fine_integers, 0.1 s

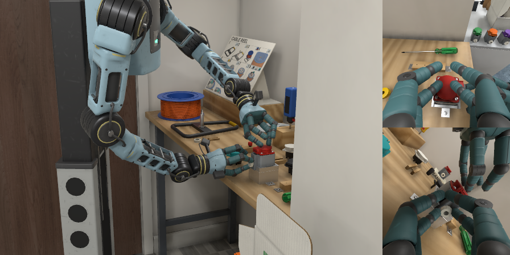R 382 57 72, 92 40 0, 24 -54 80, 0, tips 19 -9 128, 19 5 127, -19 16 130, -19 -17 130. L 441 61 135, 39 -73 -57, -88 -47 0, 11, tips 19 14 131, 19 -14 131, -19 -14 131, -19 15 131. Base. Camera 293 -1351 575, -6 96 -28, 100 6 -1
38167,5699,7151,15638,12420,19233,0,1855,-897,12772,1857,543,12686,-1857,1591,13008,-1857,-1663,13021,44104,6091,13546,20748,-12535,10927,1145,1856,1397,13149,1857,-1368,13119,-1857,-1364,13099,-1857,1458,13094,0,0,0

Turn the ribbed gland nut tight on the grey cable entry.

38638,4735,7816,21999,7296,23038,0,1855,-430,12573,1857,-390,12216,-1857,-267,12226,-1857,295,12244,44005,6131,13013,20798,-12574,10857,1189,1825,1435,13102,1857,-1360,13113,-1857,-1335,13112,-1857,1891,13272,-3,14,2
